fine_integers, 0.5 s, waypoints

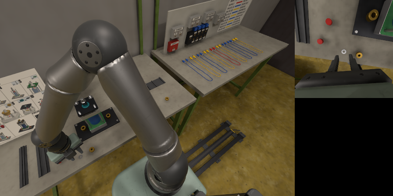R 311 300 53, 0 0 -100, 27 -96 0, 32. Base. Camera -3 110 678, 53 -33 -78, -53 -85 0
31112,29985,5331,-31114,-4242,26,3169,0,0,0

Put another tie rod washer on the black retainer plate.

31555,30098,1003,-31098,-4234,-8,3169,1,-9,-2
